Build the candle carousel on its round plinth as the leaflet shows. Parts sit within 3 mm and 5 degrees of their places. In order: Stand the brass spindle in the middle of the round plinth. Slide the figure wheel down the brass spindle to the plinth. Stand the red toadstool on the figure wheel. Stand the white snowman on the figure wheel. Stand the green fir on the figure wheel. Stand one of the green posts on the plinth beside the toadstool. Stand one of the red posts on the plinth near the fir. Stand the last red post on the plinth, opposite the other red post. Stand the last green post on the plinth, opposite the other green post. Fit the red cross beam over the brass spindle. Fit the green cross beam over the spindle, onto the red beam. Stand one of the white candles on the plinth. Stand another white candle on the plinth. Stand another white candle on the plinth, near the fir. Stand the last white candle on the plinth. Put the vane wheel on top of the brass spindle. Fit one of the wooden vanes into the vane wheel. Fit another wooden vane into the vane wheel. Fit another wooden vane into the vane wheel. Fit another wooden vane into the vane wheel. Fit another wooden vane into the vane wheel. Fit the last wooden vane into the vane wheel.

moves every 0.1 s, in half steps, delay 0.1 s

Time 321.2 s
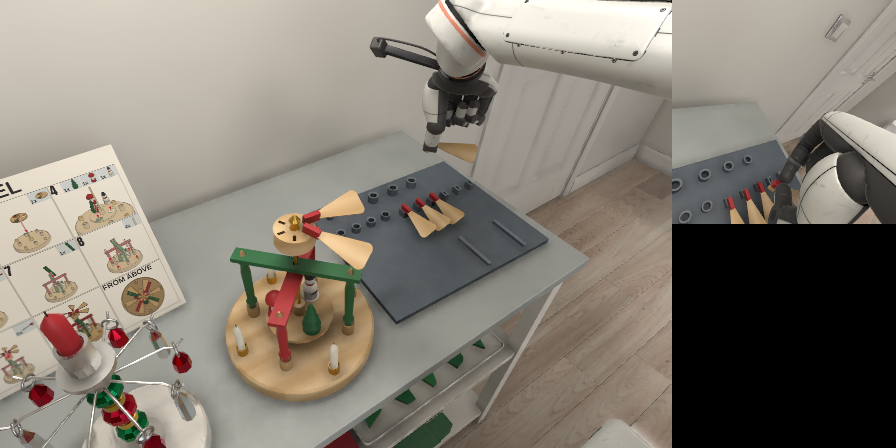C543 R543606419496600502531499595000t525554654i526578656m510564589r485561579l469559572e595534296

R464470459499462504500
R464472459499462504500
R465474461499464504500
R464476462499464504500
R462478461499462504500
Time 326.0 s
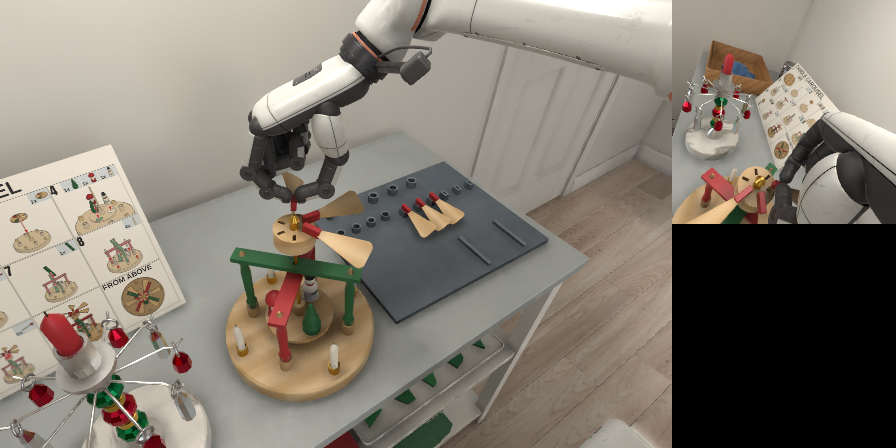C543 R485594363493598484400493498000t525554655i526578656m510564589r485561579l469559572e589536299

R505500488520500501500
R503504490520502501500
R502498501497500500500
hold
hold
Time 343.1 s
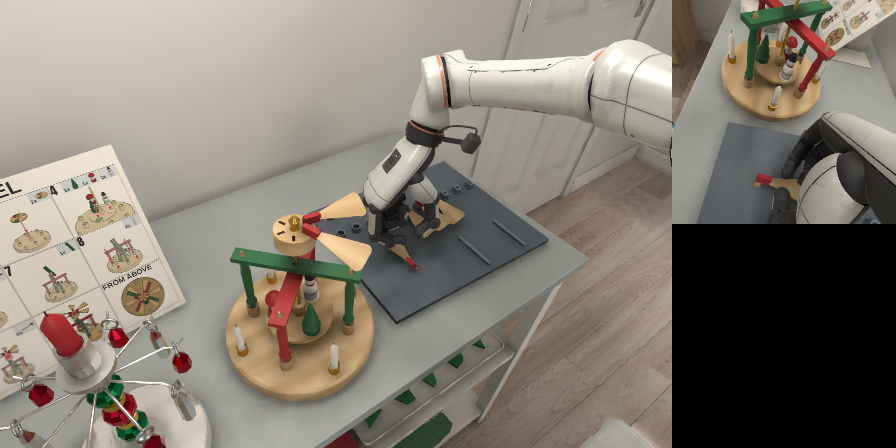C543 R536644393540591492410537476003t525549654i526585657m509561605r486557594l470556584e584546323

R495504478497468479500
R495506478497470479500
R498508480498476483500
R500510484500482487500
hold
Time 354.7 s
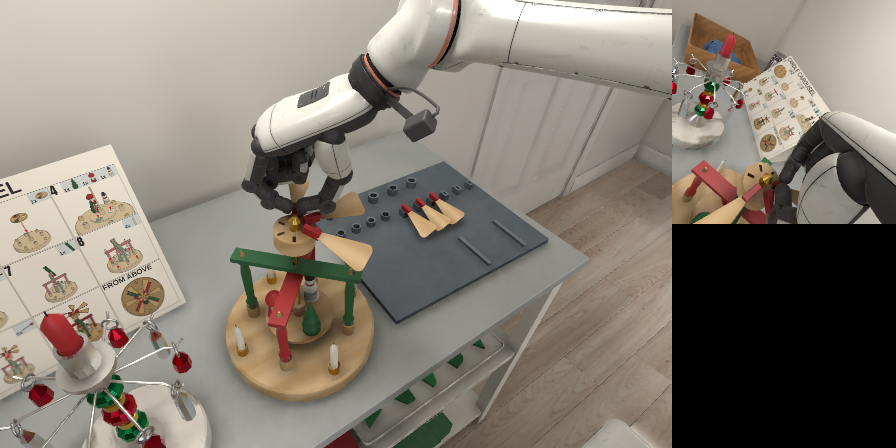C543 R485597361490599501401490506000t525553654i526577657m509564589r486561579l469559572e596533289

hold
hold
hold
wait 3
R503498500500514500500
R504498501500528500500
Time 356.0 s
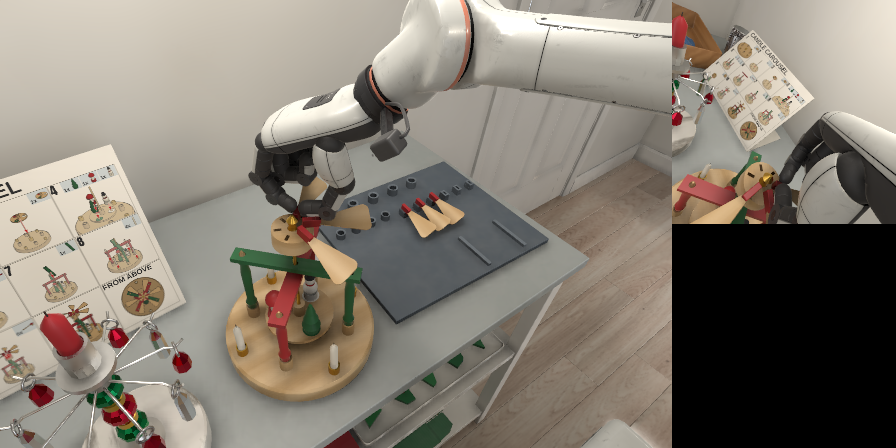C543 R487597361491600503410490543000t524553654i526577657m509564589r486561579l469559572e603532282

R509498495503536500500
R509498495501538498500
R508500494501538498500
R508500494501538498500
R509500492501536498500
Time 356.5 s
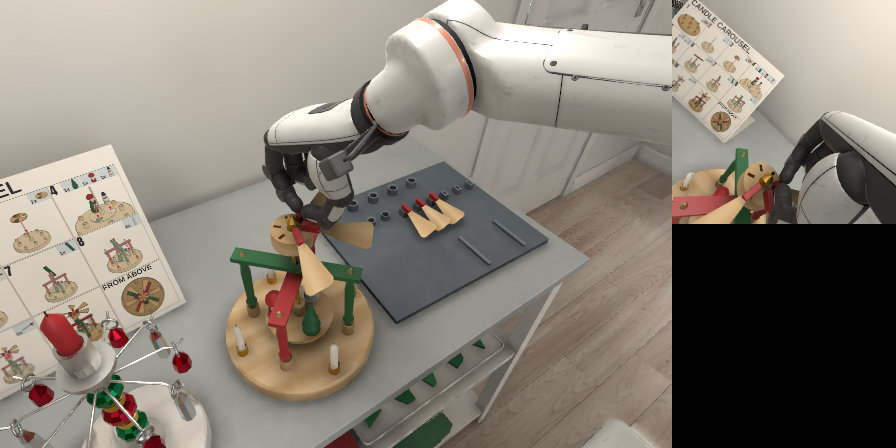C543 R489597360493600507431490572000t524554654i526577657m509564589r486561579l469559572e607532279

R508500494501536498500
R508498494501538498500
R506498492501538498500
R506500492501538498500
R506500492501536498500
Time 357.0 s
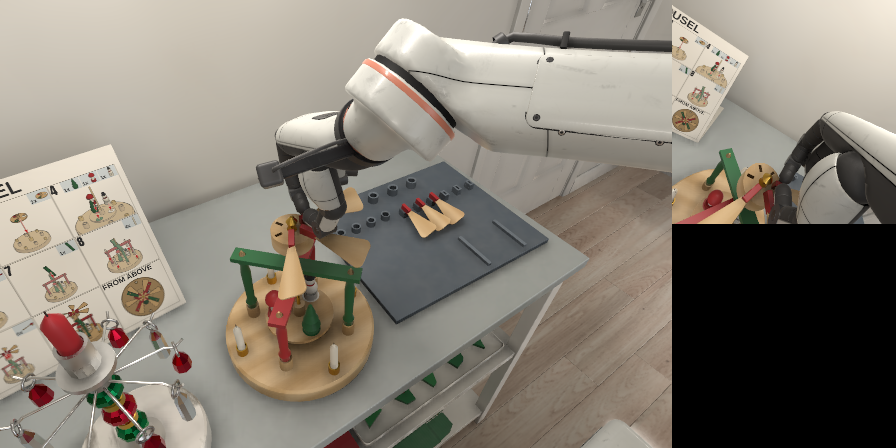C543 R491597358495599509461489591000t524553654i526577657m509564589r486561579l469559572e606532280

R505500491500538497500
R504500493500538497500
R502500491500538497500
R503500490500538497500
R502500491498536499500
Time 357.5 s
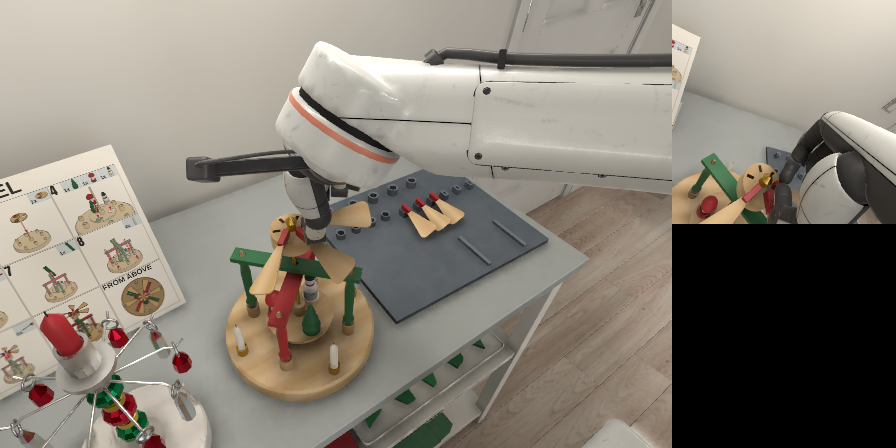C543 R492597355498599511496489599000t524553654i526577657m509564589r486561579l469559572e597533283

R502500491498536499500
R502502491498538496500
R502502491498538496500
R501500493498538499500
R499500492498536499500
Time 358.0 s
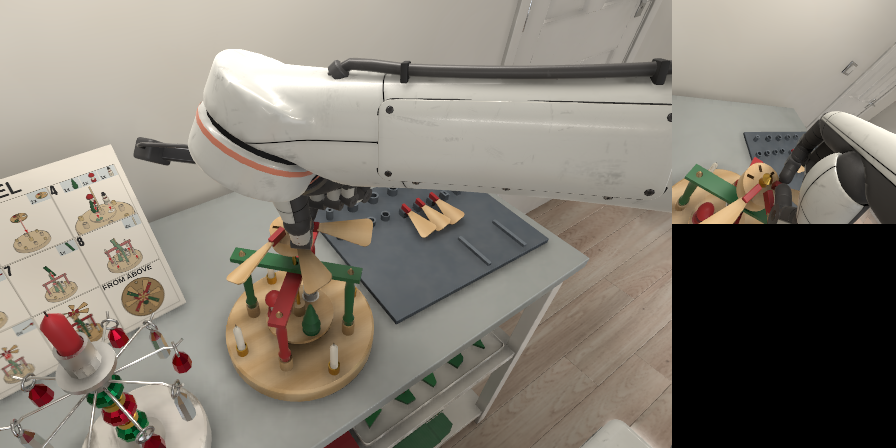C543 R492597353502599510531490595000t524553654i526577657m509564589r486561579l469559572e585535286

R499502492497536497500
R499502492497534497500
R499500492498530499500
R501500496498518499500
hold
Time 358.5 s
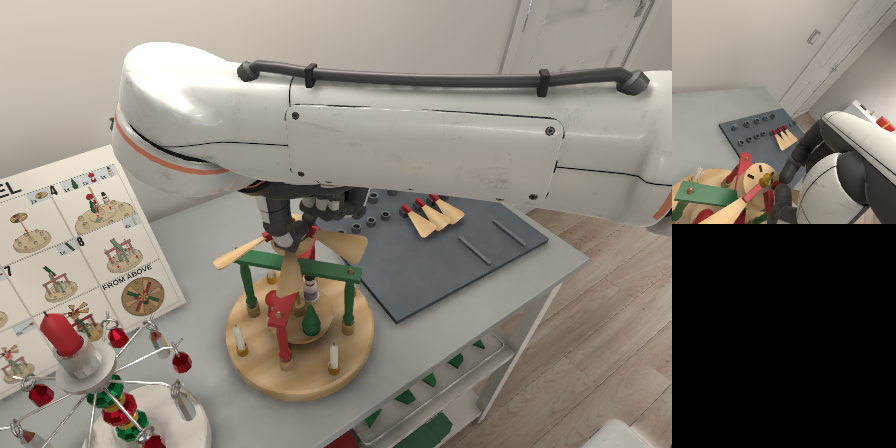C543 R491597351505600509556490582000t524553654i526577657m509564589r486561579l469559572e574538289

R503500500
hold
hold
hold
R504500501
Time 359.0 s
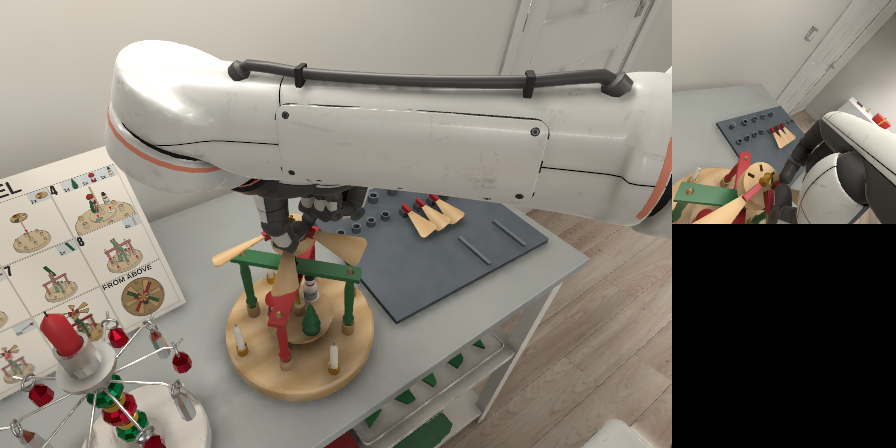C543 R491597351505600508556491582000t524553654i526577657m509564589r486561579l469559572e573538289

R506500502
hold
hold
hold
Rt501503499i501497499
Rt499500500i500499500
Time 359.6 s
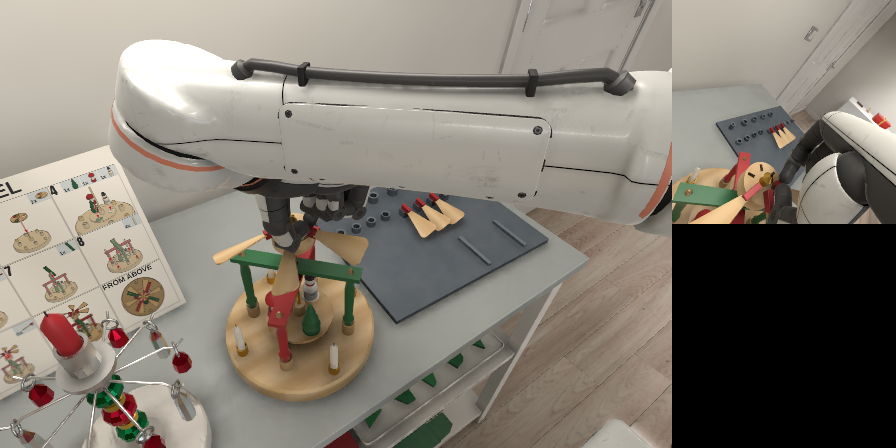C543 R491597352505600508556491583000t524554654i526577657m509564589r486561579l469559572e574538289

Rt500499500i500501500
Rt500498500i500502500
Rt500497500i499503500
Rt500496500i499504500
Rt500496500
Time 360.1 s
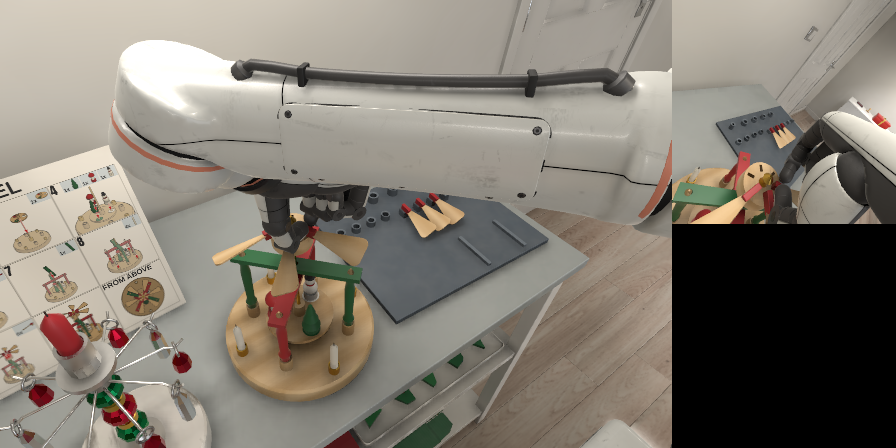C543 R491597352505600508556491583000t524551654i526579657m509564589r486561579l469559572e574538289

Rt501496500
hold
hold
hold
hold
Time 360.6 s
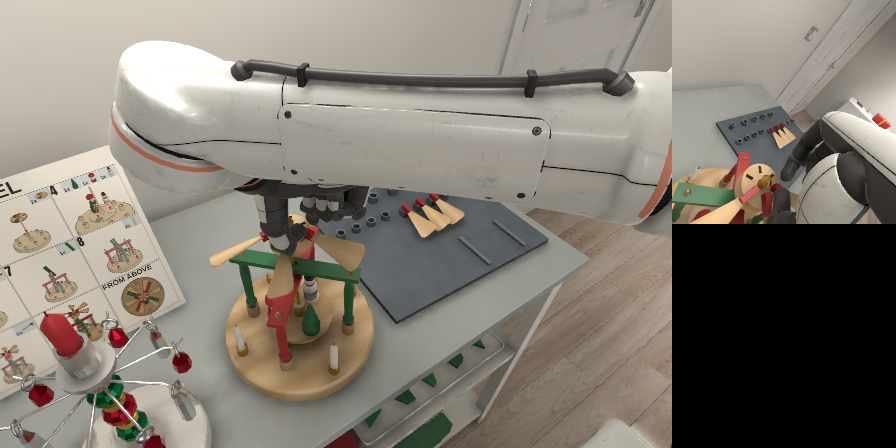C543 R491598352505600508556491583004t525547654i526582657m509564589r486561579l469559572e574538289

R504478501t500500501
R507456504
R522452524500504500500t500502501i500502500m500499506r501498505l500498505
R538462545499508502500m500499508r500498505
R552478566499510502500m500499508r500497510l500498508
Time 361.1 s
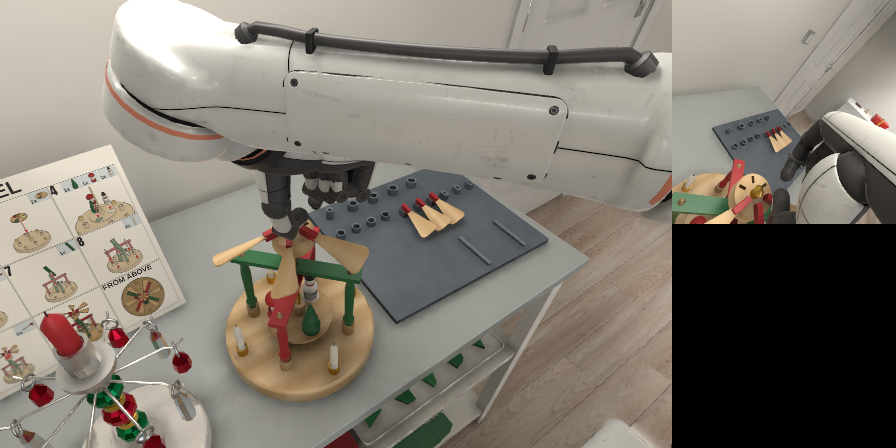C543 R494590355505600508557491581003t525548655i526583657m509563592r487560582l469558574e575538290

R563492578497512500500t499501500m500499505r499499506l501499506
R567506585497512500500m500500503r499500505l501500504
R569512586499512502500m499500503r500500503l501500502
R567516582500512503500m499500503r500499504l500500502
R567522582502514501500m500500503r500500502
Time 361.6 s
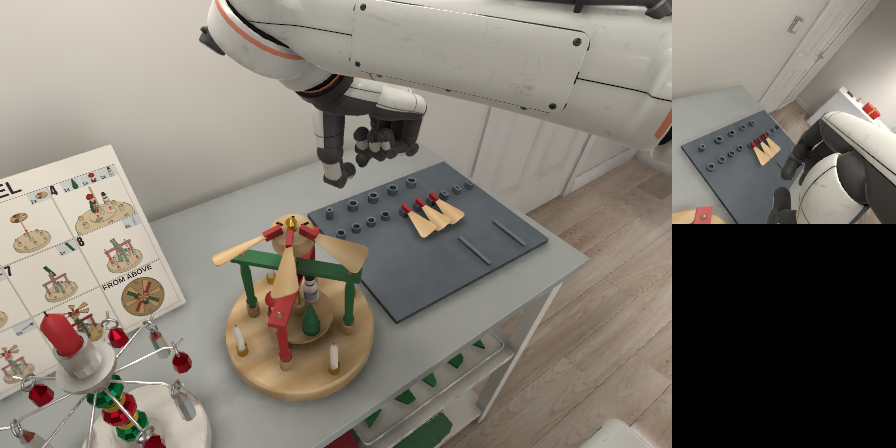C543 R511590377504600504566494575002t524549655i526584657m509562600r486558591l469556582e580537295

R564526579502512501500m500500503r500499502l500500502
R563532581500512500500m500500503l501499501
R563534578500512500500m500500503l501499501
R561538577502512501500m500500503
R563544578500512503500
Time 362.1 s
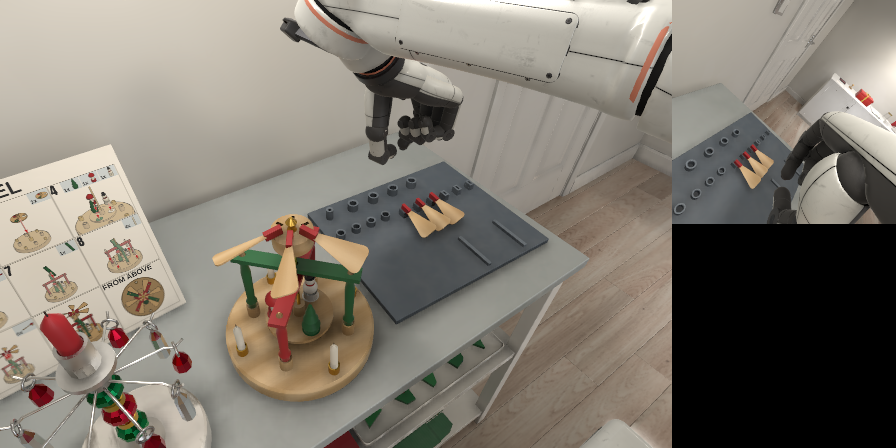C543 R528598399503600502574496567002t524549655i526584657m509562604r486557594l470555584e581538303

R561548577500512503500
R558552571502510501500
R555556569502510501500
R553560565502510501500
R551566563502510501500
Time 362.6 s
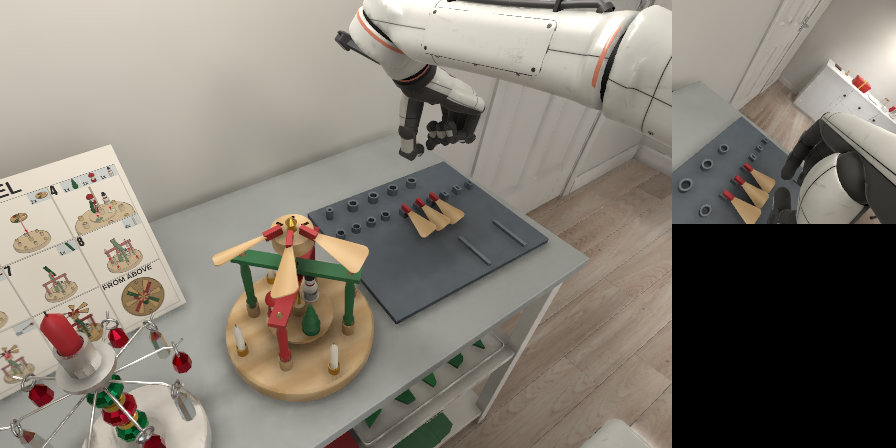C543 R544613420501600500581499559002t524549655i526584657m509561605r486557594l470555584e581542314

R546576557502510501500
R540582552502508501500
R534588541503506500500
R525588529503504500500
R513578516
